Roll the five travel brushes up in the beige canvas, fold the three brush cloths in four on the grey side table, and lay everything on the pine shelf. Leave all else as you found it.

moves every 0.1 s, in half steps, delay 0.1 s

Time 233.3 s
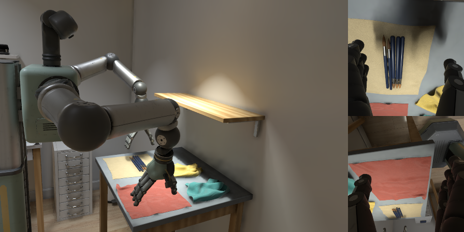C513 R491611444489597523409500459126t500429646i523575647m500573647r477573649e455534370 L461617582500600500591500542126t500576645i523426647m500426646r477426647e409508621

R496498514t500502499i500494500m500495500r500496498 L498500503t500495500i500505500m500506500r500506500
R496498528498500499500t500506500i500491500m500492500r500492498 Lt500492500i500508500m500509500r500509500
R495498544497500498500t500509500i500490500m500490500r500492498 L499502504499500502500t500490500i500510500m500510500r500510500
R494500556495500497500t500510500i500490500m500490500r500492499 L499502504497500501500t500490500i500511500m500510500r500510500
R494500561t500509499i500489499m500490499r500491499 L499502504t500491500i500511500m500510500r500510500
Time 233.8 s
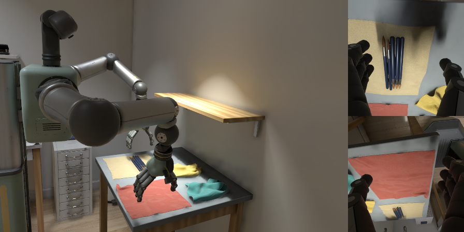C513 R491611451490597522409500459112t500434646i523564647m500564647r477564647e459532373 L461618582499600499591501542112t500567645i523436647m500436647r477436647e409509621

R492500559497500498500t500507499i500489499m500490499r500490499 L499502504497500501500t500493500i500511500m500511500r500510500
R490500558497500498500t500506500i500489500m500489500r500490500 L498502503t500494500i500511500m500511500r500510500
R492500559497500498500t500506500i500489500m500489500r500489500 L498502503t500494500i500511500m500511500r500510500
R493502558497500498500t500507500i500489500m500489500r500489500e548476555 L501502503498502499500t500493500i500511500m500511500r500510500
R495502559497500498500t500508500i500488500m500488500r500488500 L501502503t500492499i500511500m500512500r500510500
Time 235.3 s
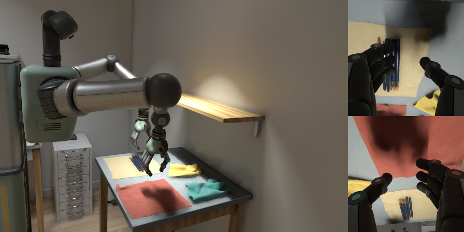C513 R487614499495599511409500459038t500469645i523525646m500525647r477525647e492521420 L463620584499600496591503541039t500531645i523475647m500475647r477475647e409511622

R489504560496500499500t500503499i500500501m500500499r500499500 Lt500497500i500501500m500501500r500501500
R491504561496500499500t500503500i500499500m500500499r500499500 L502502497t500498500
R490504558496500499500i500503500m500503500r500503500 L504502498t500495499i500501500m500501500r500501500
R490504558497500498500i500502500m500502501 L504502498t500498500i500499500m500499500r500499500
R490504558497500498500 L502500497t500497500
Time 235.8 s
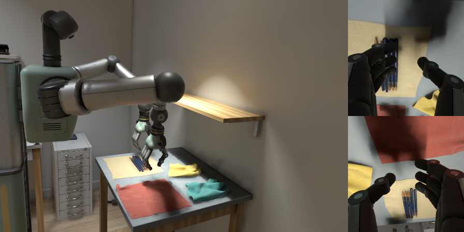C513 R485615516495600506409498460032t500473645i523523646m500523646r477523646e495520441 L465621584499600496591502541034t500528645i523477647m500477646r477477647e410512621

R491504557 L502502497
R491506557497500501500e493502572 L504502498
R494508556e491500568 L504502498
R495508554498500499500 L504504498
R495508552498500499500 L504506498
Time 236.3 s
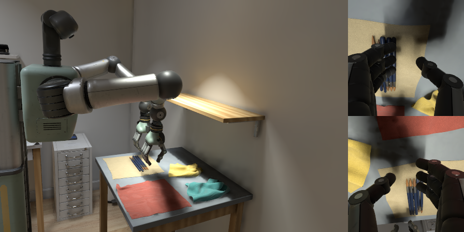C513 R483617532495600503409497460034t500473645i523524647m500525647r477525646e494520459 L466622584499600496591503541033t500526645i523476647m500476646r477476647e412512620

R496510550 L506504499
R497512548 L506504499
R498518544 L504510501
R500526540 L504516501
R503530535 L506518502
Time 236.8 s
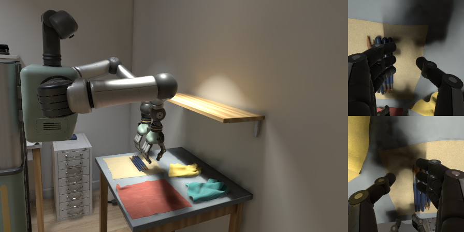C513 R483622545496600502409497460034t500473645i523524647m500525647r477525646e491523474 L468625584499600496591503541033t500526645i523476647m500476646r477476647e413514620

R503532528 L506518502
R501526520 L504514501
R500520514 L503510499
L500504500e506516499
R498502499
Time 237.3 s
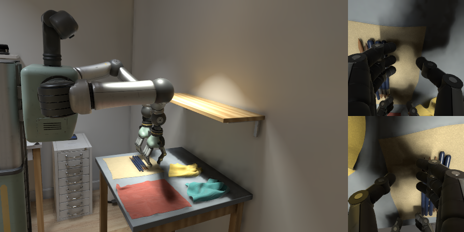C513 R484629552496600502409497460034t500473645i523524647m500525647r477525646e488529482 L469629585499600496591503541033t500526645i523476647m500476646r477476647e415517619

hold
hold
hold
R499498497498498499500 L499498497
L501498496
R498498499500500500500 L502498494
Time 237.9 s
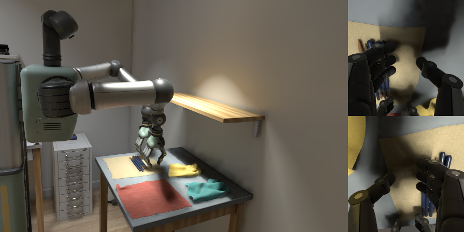C513 R484629552496600502409497459034t500473645i523524647m500525647r477525646e488529483 L469629585499600496591502541033t500526645i523476647m500476646r477476647e415518620

hold
L498498496
hold
hold
R499500497 L498500499
R501504498 L497504498
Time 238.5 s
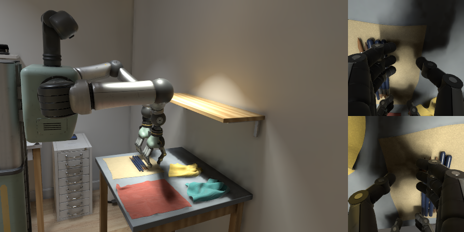C513 R484629552496600502409497459034t500473645i523524647m500525647r477525646e488529483 L469629584499600496591502541033t500526645i523476647m500476646r477476647e415518619

R501508498 L497508498500502500500
R499508497 L497510498
R501508496501500498500 L495508497
R501508496 L496508495
R499508497 L498508496
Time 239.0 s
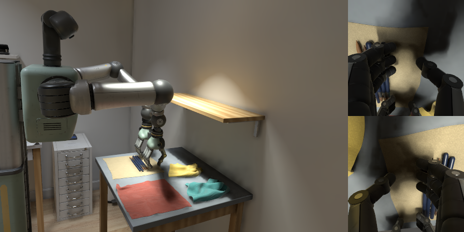C513 R484631552496600502409498459034t500473645i523524647m500525647r477525646e488530483 L469632584499600496591503540033t500526645i523476647m500476646r477476647e415519619

R499510497 L499508497
R499510497 L498508499
R499508497 L498510499
R499498497 L499496497
hold
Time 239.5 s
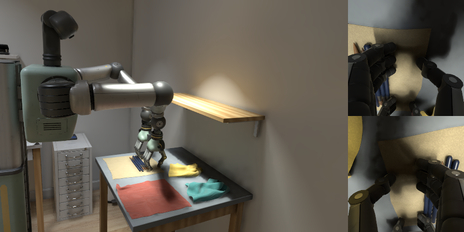C513 R484634552497600502409498459033t500474644i523525647m500525647r477525646e488532483 L469634584499600496591502540032t500526645i523475647m500476646r477476647e416521619

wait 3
Rt500500501
hold
R498500499 L498500499
R498502499 L498504499
R498504499 L498506499
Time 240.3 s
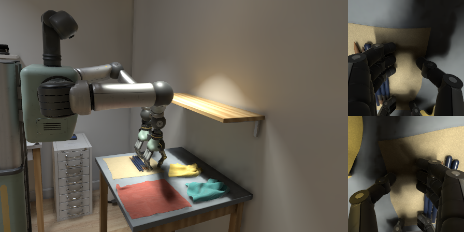C513 R484633552497600502409498459033t500474645i523525647m500525647r477525646e488532483 L469634584499600496591503540033t500526645i523475647m500476646r477476647e416521619

Rt500499500 L499504497
L499504497
L499504497499500502500
hold
R497504498t500498501 Lt500501501
